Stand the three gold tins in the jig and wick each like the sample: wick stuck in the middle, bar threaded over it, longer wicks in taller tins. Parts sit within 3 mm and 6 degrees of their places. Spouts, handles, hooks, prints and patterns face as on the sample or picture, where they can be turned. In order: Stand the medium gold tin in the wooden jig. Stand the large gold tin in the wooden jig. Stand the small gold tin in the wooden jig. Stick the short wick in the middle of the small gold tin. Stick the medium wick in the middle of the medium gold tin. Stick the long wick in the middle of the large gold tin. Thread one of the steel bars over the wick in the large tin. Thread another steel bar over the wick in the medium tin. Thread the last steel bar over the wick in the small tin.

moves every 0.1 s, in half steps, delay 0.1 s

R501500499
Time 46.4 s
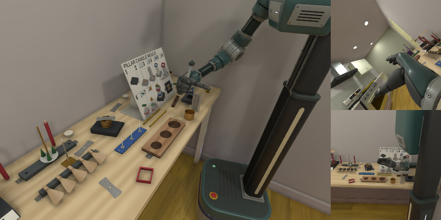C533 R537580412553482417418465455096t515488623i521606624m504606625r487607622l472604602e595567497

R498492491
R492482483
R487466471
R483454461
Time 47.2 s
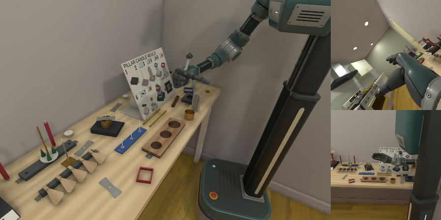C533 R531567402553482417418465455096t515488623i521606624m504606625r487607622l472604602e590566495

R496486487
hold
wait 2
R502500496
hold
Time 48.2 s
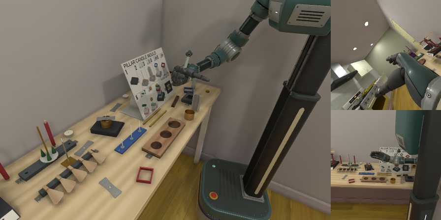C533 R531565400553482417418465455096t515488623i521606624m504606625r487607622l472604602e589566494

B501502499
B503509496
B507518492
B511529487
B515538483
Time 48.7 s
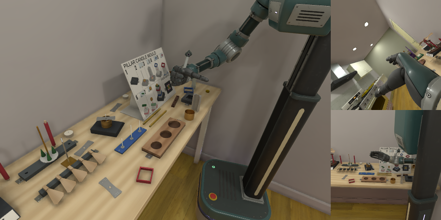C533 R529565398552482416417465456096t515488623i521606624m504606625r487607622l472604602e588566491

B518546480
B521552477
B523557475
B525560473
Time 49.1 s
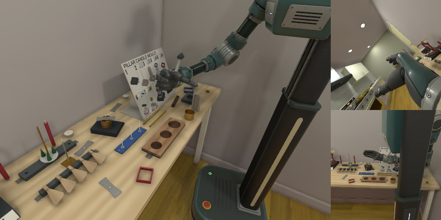C533 R516565386547482414415465461096t515488623i521606624m504606625r487607622l472604602e580566476

B526563472
B526564471
B525563471
B524561472
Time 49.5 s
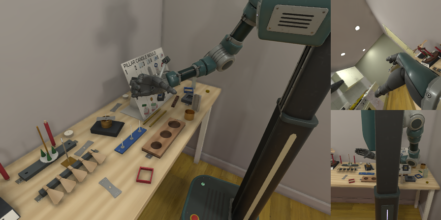C533 R496565372540482410412465468096t515488623i521606624m504606625r487607622l472604602e568566457

B523558474
B522553476
B519546479
B515539482
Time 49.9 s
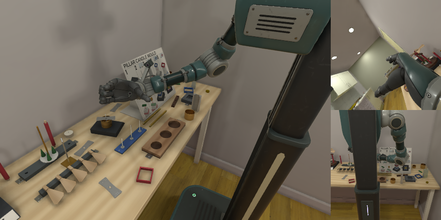C533 R474565359532482407410465476096t515488623i521606624m504606625r487607622l472604602e552566436

B512531486
B508521490
B505511495
hold
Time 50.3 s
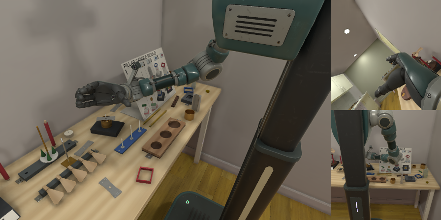C533 R465565354529482406409465479096t515488623i521606624m504606625r487607622l472604602e547566430

hold
hold
hold
hold
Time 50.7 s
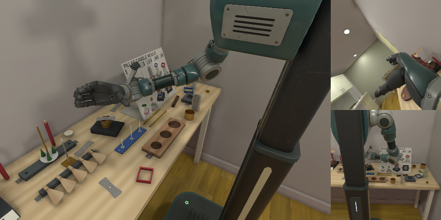C533 R465565355528482406409465479096t515488623i521606624m504606625r487607622l472604602e547566429

B500500500
Ri499500500m500495500r500499500
Ri497500500m500471496r500482501l500495503
Ri495500500m501447477r501452490l503467506
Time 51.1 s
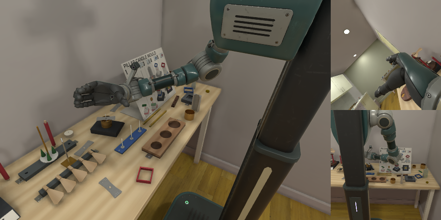C533 R465565354528482406409465479096t515488623i521606624m504605625r487606622l472604602e547566429

Ri495500500m502447460r502438461l507440489
Rm502469455r502456449l507443460
Rm501489471r501482461l502470455
Rm500499489r501498481l500494469
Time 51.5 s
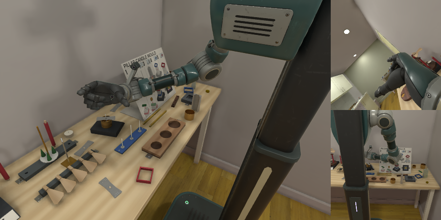C533 R465565354528482406409465479073t515488623i515605624m506546587r489542587l478544592e547566429

Rm500499497l501501489
Rr500500495
Rr500500498l501500498
hold
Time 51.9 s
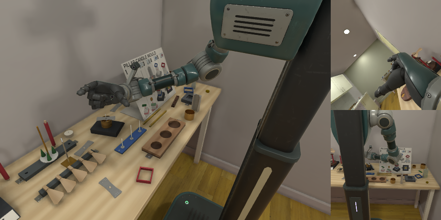C533 R465565354528482406409465479072t515488623i515605624m506544575r490540568l479538561e547566429

Rr500500499
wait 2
Rl500501500
hold
Rt500501500i500496501
R510504505503504497500t500506502i500488502
R521512516505510493500t500512501i500484501
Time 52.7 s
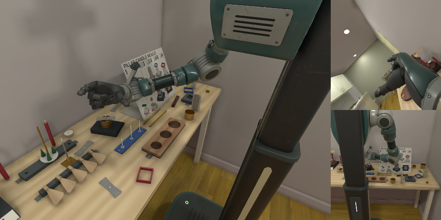C533 R465565354528482406409465479070t515489623i515603624m506543575r490540566l479539559e547566429

R535520533506518489500t500515501
R548528543509526486500i500496500
R553532549512530484500t500504500i500493500m500500499
R553532549513530482500i500499500
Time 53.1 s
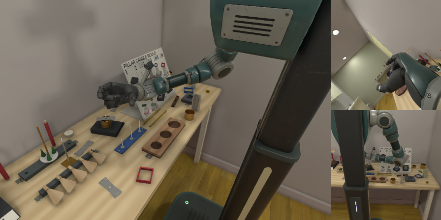C533 R474571364509487401403476494047t515504625i515588625m506543574r490540566l479539559e566564437

R552530547512530481500t500501500
R550528546512532481500
R551528543512532481500m500500501
R549528542512532481500
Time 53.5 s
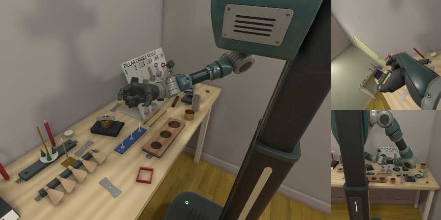C533 R484578374485498401402490515046t515505625i515588625m506543574r490540566l479539559e588558441

R548528540511530482500e591472487
R545526540512530484500
R544526539513532482500
R544526539512532481500
